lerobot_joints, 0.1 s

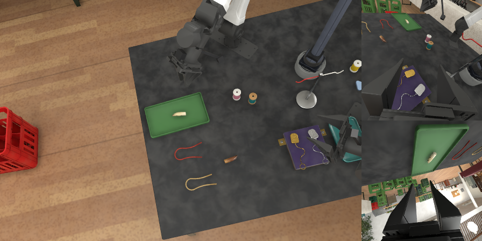R joints -1 -31 141 22 94 18, 345 -304 103, 72 -9 -68, 28 94 18, 34. L joints -3 -19 152 36 21 107, 256 137 140, 12 -93 -36, -98 -16 8, 75. Camera 719 114 1128, -22 -31 -93, -62 78 -11
{"right_j1.pos": -1.0, "right_j2.pos": -30.6, "right_j3.pos": 141.5, "right_j4.pos": 22.4, "right_j5.pos": 94.2, "right_j6.pos": 18.1, "right_grip.pos": 45, "left_j1.pos": -3.3, "left_j2.pos": -18.8, "left_j3.pos": 151.5, "left_j4.pos": 36.2, "left_j5.pos": 21.5, "left_j6.pos": 106.5, "left_grip.pos": 100}

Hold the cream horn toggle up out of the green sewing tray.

{"right_j1.pos": 3.2, "right_j2.pos": -12.6, "right_j3.pos": 126.4, "right_j4.pos": 31.0, "right_j5.pos": 102.1, "right_j6.pos": 30.1, "right_grip.pos": 45, "left_j1.pos": -3.3, "left_j2.pos": -18.8, "left_j3.pos": 151.5, "left_j4.pos": 36.2, "left_j5.pos": 21.5, "left_j6.pos": 106.5, "left_grip.pos": 100}
